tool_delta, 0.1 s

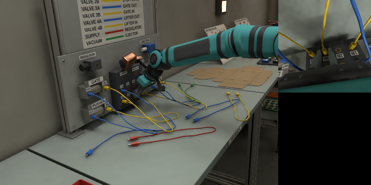R -36 399 1190, -51 78 37, -59 0 -81, 23. Camera 472, -2 31 95, 100 7 0

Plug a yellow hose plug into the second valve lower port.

R497500483
